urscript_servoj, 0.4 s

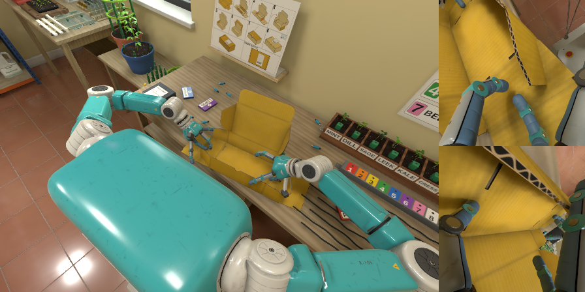R joints 64 71 -63 124 99 -43 -25, 407 -128 57, 9 69 -72, 7 71 70, 100, tips 0 -61 124, 92 0 112, 0 53 123, -93 0 110. L joints 47 64 -50 130 -96 50 -107, 369 114 22, 9 -71 -70, -99 -13 0, 126, tips 0 98 106, 15 0 123, 0 -98 106, -11 0 121. Torso joints 313. Base. Camera -51 -229 733, 51 34 -79, 59 -81 3
servoj([1.1209, 1.2388, -1.0968, 2.1671, 1.7307, -0.7545, -0.4323]) # right
rq_move(52) # right
set_thumb([0.000, -0.061, 0.124]) # right
set_index([0.092, 0.000, 0.112]) # right
set_middle([0.000, 0.053, 0.123]) # right
set_ring([-0.093, 0.000, 0.110]) # right
servoj([0.8122, 1.1163, -0.8683, 2.2658, -1.6764, 0.8672, -1.8601]) # left
rq_move(0) # left
set_thumb([0.000, 0.098, 0.106]) # left
set_index([0.015, 0.000, 0.123]) # left
set_middle([0.000, -0.098, 0.106]) # left
set_ring([-0.011, 0.000, 0.121]) # left
set_torso([0.313])
set_base([0.000, 0.000, 0.0000])

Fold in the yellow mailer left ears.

servoj([1.1058, 1.2330, -1.0844, 2.1384, 1.7955, -0.7781, -0.5306]) # right
rq_move(38) # right
set_thumb([0.000, -0.070, 0.122]) # right
set_index([0.098, 0.000, 0.106]) # right
set_ring([-0.092, 0.000, 0.111]) # right
servoj([0.8061, 1.1078, -0.8765, 2.2584, -1.6849, 0.8633, -1.8639]) # left
set_index([0.016, 0.000, 0.123]) # left
set_ring([-0.026, 0.000, 0.126]) # left
